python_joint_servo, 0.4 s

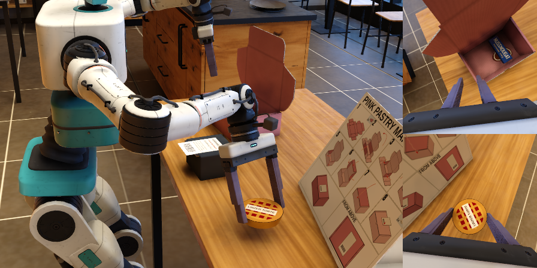R joints 82 73 -91 119 61 -93 113, 423 -425 859, 17 -37 -91, -91 -41 0, 99. L joints 86 64 -73 116 85 -95 40, 451 294 957, 21 0 -98, -17 -98 -4, 40. Torso joints 325. Base. Camera 112 -1368 1511, 16 89 -43, 99 -17 1
right.servo_j([1.425, 1.266, -1.587, 2.072, 1.069, -1.620, 1.974])
right.gripper.move(0.099)
left.servo_j([1.500, 1.124, -1.280, 2.028, 1.479, -1.657, 0.705])
left.gripper.move(0.040)
torso.move(0.325)
base.move(0.000, 0.000, 0.000)

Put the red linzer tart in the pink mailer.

right.servo_j([1.536, 1.191, -1.650, 2.189, 1.143, -1.719, 2.139])
right.gripper.move(0.097)
left.servo_j([1.512, 1.121, -1.273, 2.025, 1.490, -1.670, 0.705])
torso.move(0.319)
